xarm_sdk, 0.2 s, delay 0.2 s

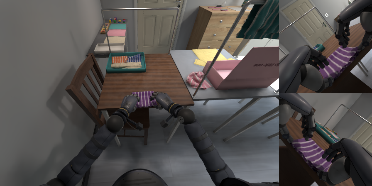R 522 -122 814, 48 27 -83, 73 41 55, 31, tips 15 24 124, 21 70 125, 4 70 125, -13 70 121, -28 72 110. L 518 -14 815, 51 -24 -83, -75 35 -56, 30, tips 15 -24 124, 21 -70 125, 4 -69 125, -13 -70 122, -27 -72 109. Base. Head -4 48. Camera 129 -5 1348, 67 -5 -74, -7 -100 0
right.set_servo_cartesian([521.5, -121.6, 814.2, 146.3, 0.0, 119.2])
right.set_gripper_position(271)
right.move_thumb(14.6, 24.1, 124.1)
right.move_index(20.8, 69.8, 124.9)
right.move_middle(4.0, 69.6, 125.2)
right.move_ring(-12.6, 70.4, 121.3)
right.move_little(-27.5, 72.5, 109.6)
left.set_servo_cartesian([518.2, -14.2, 814.9, -145.7, -0.1, -115.3])
left.set_gripper_position(268)
left.move_thumb(14.5, -24.3, 124.1)
left.move_index(21.0, -69.6, 125.3)
left.move_middle(4.1, -69.4, 124.8)
left.move_ring(-12.8, -70.0, 121.7)
left.move_little(-27.2, -72.2, 109.2)
base.move(0.0, 0.0, 0.0)
head.move(-4.1, 48.0)

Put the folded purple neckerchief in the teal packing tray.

right.set_servo_cartesian([517.9, -128.0, 814.2, 153.9, 0.2, 118.0])
right.set_gripper_position(360)
right.move_thumb(14.6, 19.1, 124.1)
right.move_index(20.8, 74.8, 124.9)
right.move_middle(4.0, 74.6, 125.1)
right.move_ring(-12.6, 75.4, 121.3)
right.move_little(-27.6, 77.5, 109.6)
left.set_servo_cartesian([515.6, -11.3, 814.5, -152.2, -0.2, -115.7])
left.set_gripper_position(338)
left.move_thumb(14.5, -20.2, 124.1)
left.move_index(21.0, -73.5, 125.3)
left.move_middle(4.1, -73.8, 124.8)
left.move_ring(-12.8, -74.3, 121.7)
left.move_little(-27.2, -76.4, 109.2)
base.move(0.1, 0.0, 0.0)
